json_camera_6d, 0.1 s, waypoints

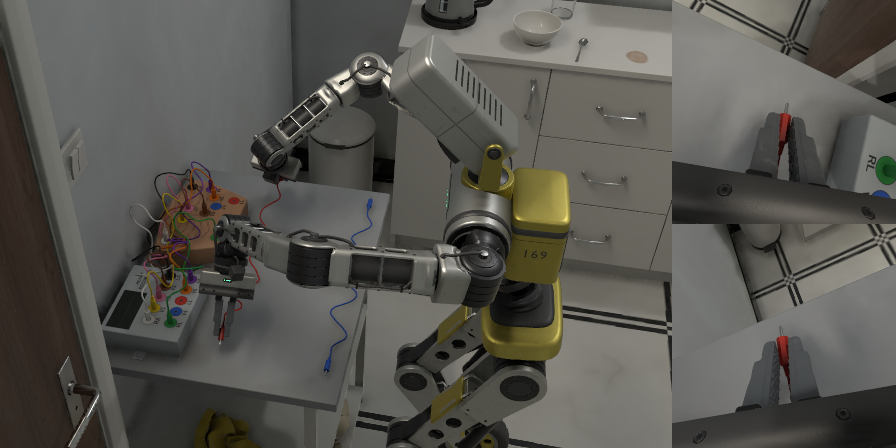R -132 -121 2244, 10 22 97, 93 32 -17, 10. L -234 218 1866, -13 99 7, -99 -13 -6, 10. Base. Camera 1436, 1 -76 -65
{"right": {"position": [-0.132, -0.121, 2.244], "rotation": [0.348, -0.921, 0.172, 0.932, 0.320, -0.172], "gripper": 0.010}, "left": {"position": [-0.234, 0.218, 1.866], "rotation": [0.046, 0.078, -0.996, -0.990, -0.129, -0.056], "gripper": 0.010}, "base": [0.000, 0.000, 0.000]}

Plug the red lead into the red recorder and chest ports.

{"right": {"position": [-0.141, -0.153, 2.203], "rotation": [0.526, -0.776, 0.348, 0.850, 0.469, -0.237], "gripper": 0.000}, "left": {"position": [-0.234, 0.187, 1.839], "rotation": [0.208, 0.315, -0.926, -0.967, -0.076, -0.243], "gripper": 0.000}, "base": [0.000, 0.000, 0.000]}
